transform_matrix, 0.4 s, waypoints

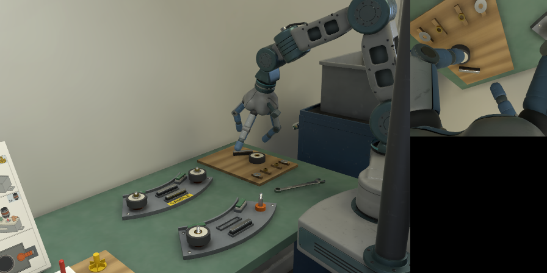R 555 -5 138, 33 0 -94, 81 51 29, 66, tips 0 -42 157, 124 0 138, 0 43 158, -124 0 139. Camera -448 787 582, 80 -49 -34, -53 -85 -4
matrix: -0.485 0.809 0.332 0.555 0.858 0.513 0.002 -0.005 -0.169 0.286 -0.943 0.138; gripper: 0.066; thumb: 0.000 -0.042 0.157; index: 0.124 0.000 0.138; middle: 0.000 0.043 0.158; ring: -0.124 0.000 0.139

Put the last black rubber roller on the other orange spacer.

matrix: -0.494 0.867 0.066 0.605 0.869 0.495 -0.005 -0.056 -0.037 0.055 -0.998 0.097; gripper: 0.067; index: 0.124 0.000 0.139; ring: -0.124 0.000 0.138
